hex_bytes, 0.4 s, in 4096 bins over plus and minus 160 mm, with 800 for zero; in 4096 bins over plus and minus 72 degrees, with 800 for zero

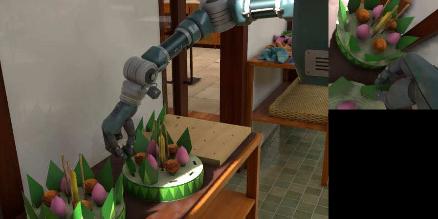R -124 473 989, 16 98 8, -86 18 -47, 3, tips 15 36 125, 24 55 126, 6 55 126, -9 41 61, -21 40 55. Base. Camera 601, -1 34 94, 100 4 0

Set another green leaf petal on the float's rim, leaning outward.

7FE8278C5800800800FFF800800800800800800800800800800800800800800800800800800
